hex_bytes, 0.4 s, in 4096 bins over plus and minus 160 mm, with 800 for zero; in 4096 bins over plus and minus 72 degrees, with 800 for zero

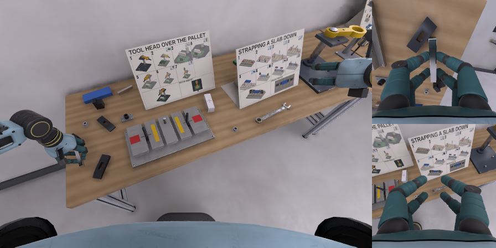R 389 318 376, -7 64 76, 100 0 9, 24, tips 19 -20 131, 19 20 131, -19 20 131, -19 -20 131. L -415 595 238, 0 100 0, -84 0 -54, 5, tips 19 9 130, 19 -12 130, -19 -12 131, -19 10 130. Base. Head 0 57. Camera 1505, 0 84 54, 100 0 0

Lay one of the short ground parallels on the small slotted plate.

7FF804801800800800C9480080080080080080080080080080080080084F35367B7FF80386FFFF800800800800800800800800800800800800800800800800800
